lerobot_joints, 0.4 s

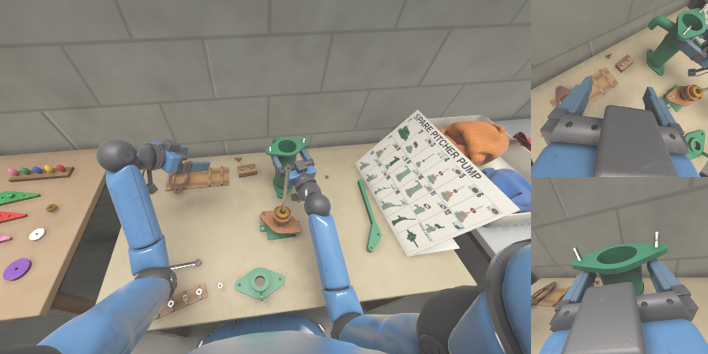R joints -3 -1 112 30 -20 -28, 635 -146 184, 97 23 5, 23 -97 0, 94. L joints 9 24 118 40 -104 -31, 600 159 229, 54 -54 -65, -71 -71 0, 94. Torso joints 515. Base. Camera 106 -9 716, 63 -7 -78, -11 -99 0
{"right_j1.pos": -3.1, "right_j2.pos": -1.4, "right_j3.pos": 112.1, "right_j4.pos": 29.9, "right_j5.pos": -20.4, "right_j6.pos": -27.7, "right_grip.pos": 100, "left_j1.pos": 9.1, "left_j2.pos": 24.3, "left_j3.pos": 118.4, "left_j4.pos": 39.7, "left_j5.pos": -104.0, "left_j6.pos": -30.6, "left_grip.pos": 100, "t1.pos": 515.4, "forward.pos": 0.0, "left.pos": 0.0, "turn_left.pos": 0.0}

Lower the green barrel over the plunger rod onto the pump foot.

{"right_j1.pos": -4.0, "right_j2.pos": 3.0, "right_j3.pos": 107.6, "right_j4.pos": 27.8, "right_j5.pos": -19.9, "right_j6.pos": -25.8, "right_grip.pos": 100, "left_j1.pos": 9.1, "left_j2.pos": 24.3, "left_j3.pos": 118.4, "left_j4.pos": 39.7, "left_j5.pos": -104.0, "left_j6.pos": -30.6, "left_grip.pos": 100, "t1.pos": 515.5, "forward.pos": 0.1, "left.pos": 0.0, "turn_left.pos": 0.0}
